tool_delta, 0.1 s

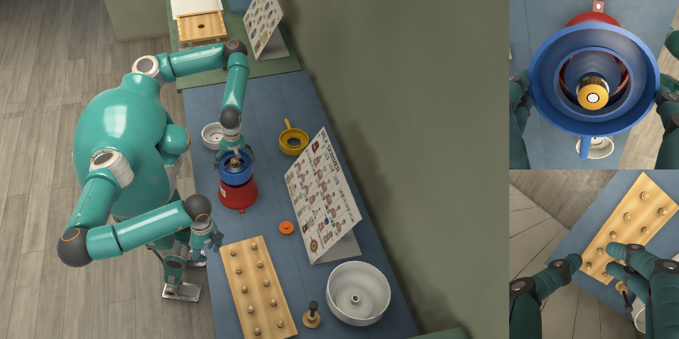R -181 1148 620, -1 100 1, 57 0 82, 24, tips 0 -21 145, 12 20 146, -12 20 146. L -126 1266 1060, -2 100 3, -97 -1 -26, 122, tips 0 70 146, 12 -69 147, -12 -69 147. Base. Camera 1470, -3 78 63, 100 4 0

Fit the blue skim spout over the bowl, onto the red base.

R500500500500500500501t500500500i500500500m500500500 L500500505500500500485t500479504i500517504m500516504 B500500500
